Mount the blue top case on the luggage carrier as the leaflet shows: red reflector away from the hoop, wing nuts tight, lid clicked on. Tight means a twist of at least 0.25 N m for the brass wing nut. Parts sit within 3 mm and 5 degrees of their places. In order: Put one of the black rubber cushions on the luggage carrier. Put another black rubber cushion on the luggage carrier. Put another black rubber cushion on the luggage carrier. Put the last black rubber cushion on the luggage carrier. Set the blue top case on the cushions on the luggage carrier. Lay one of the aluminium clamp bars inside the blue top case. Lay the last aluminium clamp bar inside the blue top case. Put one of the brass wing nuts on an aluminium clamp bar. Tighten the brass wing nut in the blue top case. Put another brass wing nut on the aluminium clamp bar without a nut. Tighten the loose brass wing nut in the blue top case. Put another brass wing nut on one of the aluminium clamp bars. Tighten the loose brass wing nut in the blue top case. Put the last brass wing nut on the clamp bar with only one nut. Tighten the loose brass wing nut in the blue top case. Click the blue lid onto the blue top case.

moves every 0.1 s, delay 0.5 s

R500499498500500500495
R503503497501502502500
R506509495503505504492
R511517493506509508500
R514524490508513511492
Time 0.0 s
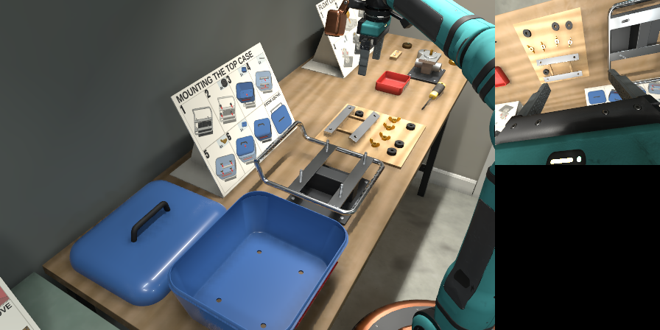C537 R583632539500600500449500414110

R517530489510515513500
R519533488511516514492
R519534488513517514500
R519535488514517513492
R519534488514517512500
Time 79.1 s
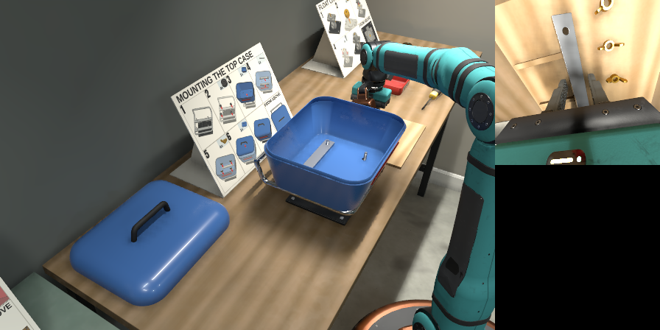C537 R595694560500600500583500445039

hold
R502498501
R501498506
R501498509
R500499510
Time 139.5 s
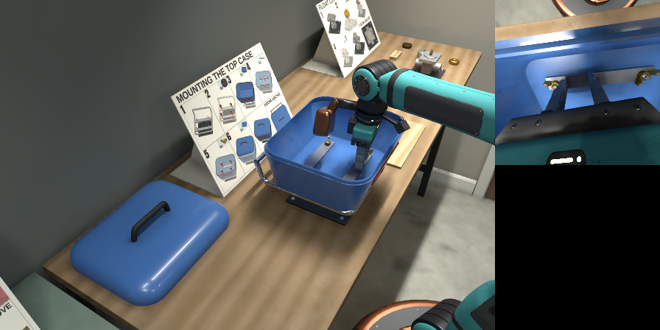C537 R571675486501600500456500410040

R528499483
R519499476
R507499474
R492499477
R481499484
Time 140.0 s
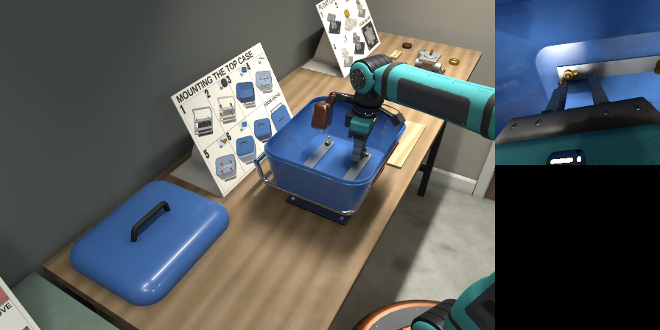C537 R575675492500600499456499410040

R473499494
R470499505
R475499516
R482499523
R495499525
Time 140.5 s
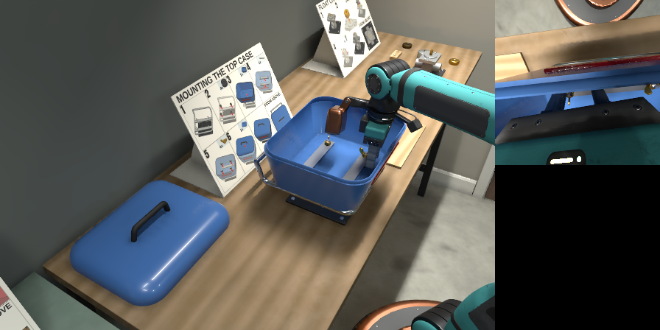C537 R580675485500600500456500410041

R508499523
R520499515
R528499505
R531499493
R528499483
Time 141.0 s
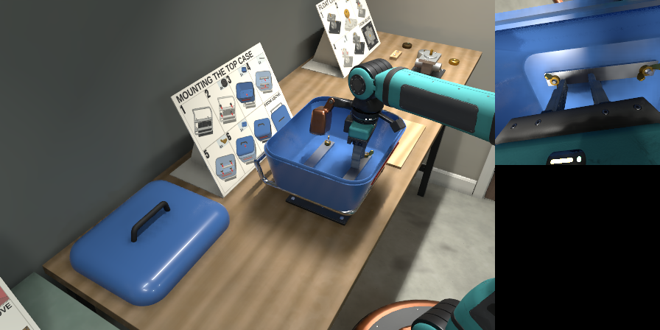C537 R570675487501600500456500410040

R519499476
R507499474
R492499477
R481499484
R473499494
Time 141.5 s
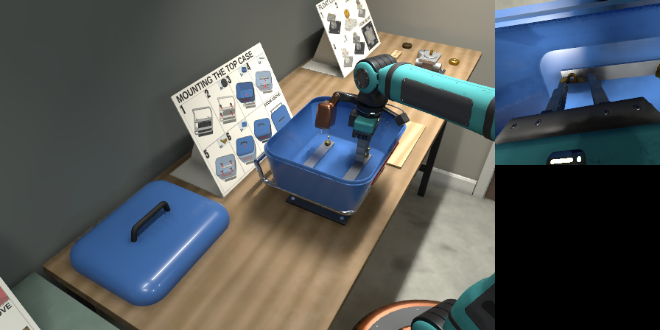C537 R576675492500600499456499410040

R470499505
R474500516
R481500523
R495500525
R509499523
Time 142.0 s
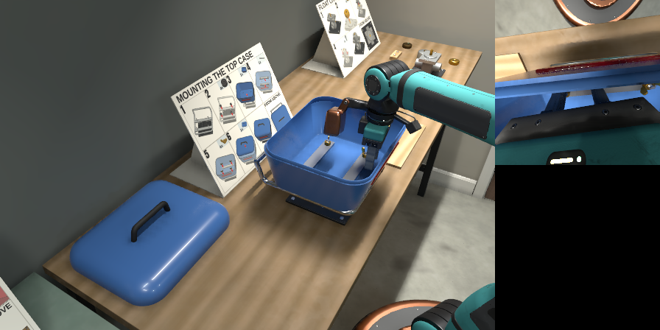C537 R579675484500600500456500410040

R522499516
R529499510
R525500505
hold
hold
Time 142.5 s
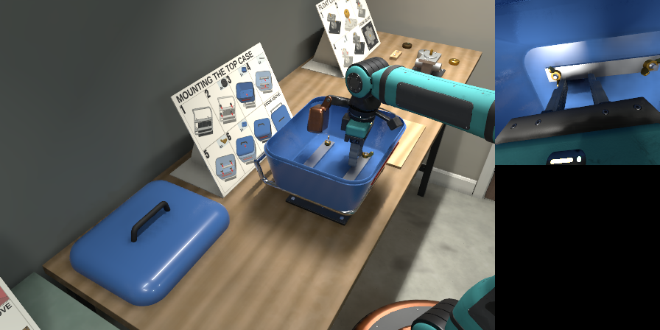C537 R570675490501600500456500410040

hold
R501499499
hold
hold
R501499499500500500466
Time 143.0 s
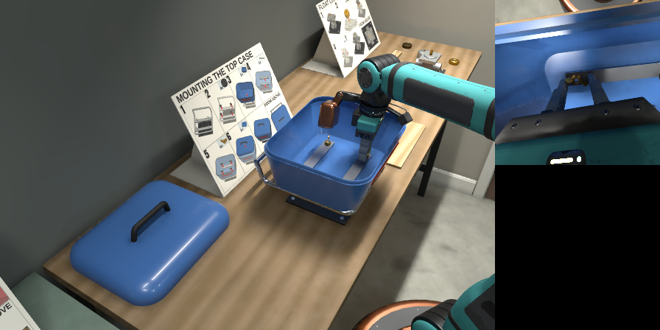C537 R578675493500600500456500410040

hold
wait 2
R501499500500503500500
R501499500500515500500
R501499500500529500500
R501499500500541500500
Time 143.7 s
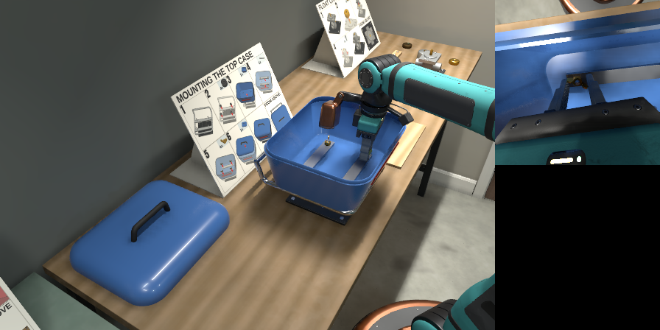C537 R578675493500600500456500410019

R501499500500544500500
R501499500500533500500
R501499500500520500500
hold
hold
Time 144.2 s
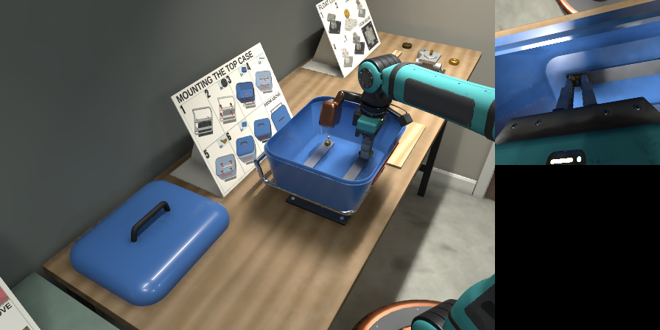C537 R578675493500600500446500416015

hold
hold
R501499500500501500515
hold
hold
